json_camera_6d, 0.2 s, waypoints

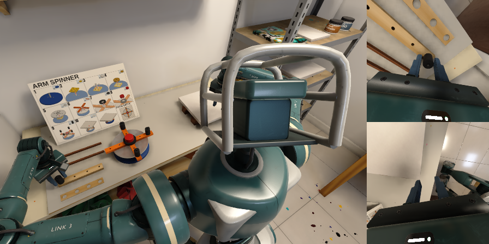R 171 -80 912, -5 71 70, 79 46 -40, 34. L -498 228 760, -6 71 71, -50 59 -63, 31. Base. Camera 771, 5 -70 -71
{"right": {"position": [0.171, -0.080, 0.912], "rotation": [0.609, -0.537, 0.584, 0.792, 0.458, -0.404], "gripper": 0.034}, "left": {"position": [-0.498, 0.228, 0.760], "rotation": [0.866, 0.386, -0.318, -0.497, 0.594, -0.633], "gripper": 0.031}, "base": [0.000, 0.000, 0.000]}

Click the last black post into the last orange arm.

{"right": {"position": [0.171, -0.080, 0.912], "rotation": [0.609, -0.537, 0.584, 0.792, 0.458, -0.404], "gripper": 0.034}, "left": {"position": [-0.498, 0.228, 0.760], "rotation": [0.866, 0.387, -0.317, -0.497, 0.594, -0.632], "gripper": 0.015}, "base": [0.000, 0.000, 0.000]}
